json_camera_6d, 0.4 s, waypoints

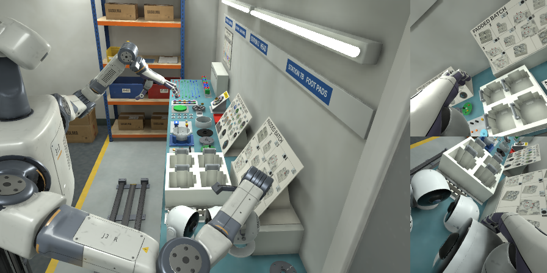R 108 266 931, -3 93 37, -7 -37 93, 96, tips 15 -22 118, 21 114 119, 5 115 121, -12 113 118, -28 107 101. L -203 -155 1224, -4 88 47, -96 9 -26, 96, tips 15 36 106, 21 -130 107, 4 -130 108, -13 -131 105, -31 -124 85. Base. Camera 929, 4 -88 -47
{"right": {"position": [0.108, 0.266, 0.931], "rotation": [-0.997, -0.002, -0.074, -0.068, -0.367, 0.928], "gripper": 0.096, "thumb": [0.015, -0.022, 0.118], "index": [0.021, 0.114, 0.119], "middle": [0.005, 0.115, 0.121], "ring": [-0.012, 0.113, 0.118], "little": [-0.028, 0.107, 0.101]}, "left": {"position": [-0.203, -0.155, 1.224], "rotation": [0.270, 0.459, -0.847, -0.962, 0.093, -0.257], "gripper": 0.096, "thumb": [0.015, 0.036, 0.106], "index": [0.021, -0.130, 0.107], "middle": [0.004, -0.130, 0.108], "ring": [-0.013, -0.131, 0.105], "little": [-0.031, -0.124, 0.085]}, "base": [0.000, 0.000, 0.000]}

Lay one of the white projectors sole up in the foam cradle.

{"right": {"position": [0.112, 0.280, 0.922], "rotation": [-0.996, 0.084, -0.036, -0.062, -0.338, 0.939], "gripper": 0.096, "thumb": [0.013, 0.001, 0.124], "index": [0.020, 0.097, 0.125], "middle": [0.004, 0.103, 0.123], "ring": [-0.012, 0.109, 0.120], "little": [-0.028, 0.107, 0.101]}, "left": {"position": [-0.198, -0.153, 1.212], "rotation": [0.270, 0.459, -0.846, -0.962, 0.093, -0.256], "gripper": 0.096, "thumb": [0.015, 0.024, 0.116], "index": [0.021, -0.117, 0.117], "middle": [0.004, -0.118, 0.118], "ring": [-0.013, -0.118, 0.115], "little": [-0.028, -0.115, 0.094]}, "base": [0.000, 0.000, 0.000]}
